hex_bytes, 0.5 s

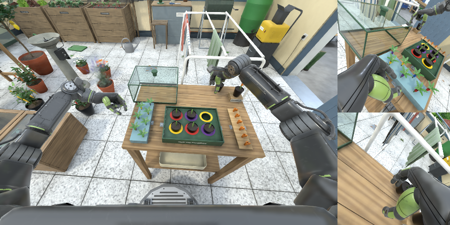R 259 457 546, 0 100 -1, -2 1 100, 59, tips 15 9 124, 24 84 125, 6 84 126, -10 40 66, -22 39 60. L -227 460 375, 65 53 -54, -57 -14 -81, 10, tips 15 -29 124, 16 -64 125, 6 -43 75, -10 -40 66, -21 -39 60. Base. Head 0 52. Camera 549, 0 78 62, 100 0 0

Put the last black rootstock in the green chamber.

50AB4C7B0800800800607800800800800800800800800800800800800800800800800800800800800800E4C800800800800800800800800800800800800800800800800800800800800
